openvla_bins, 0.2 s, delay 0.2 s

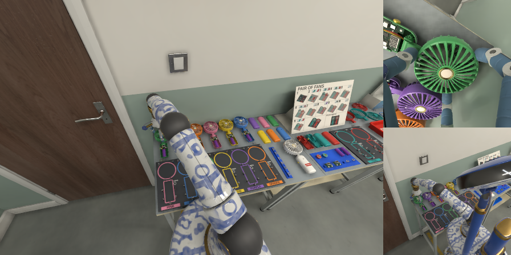R -186 37 914, 1 68 74, -21 -72 66, 90, tips 0 -54 147, 45 25 147, -46 26 146. Base. Camera 730, 0 -69 -73

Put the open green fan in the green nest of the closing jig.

138 117 106 128 128 128 135 128 128 128 128 128 128 128 128 128 128 128 128
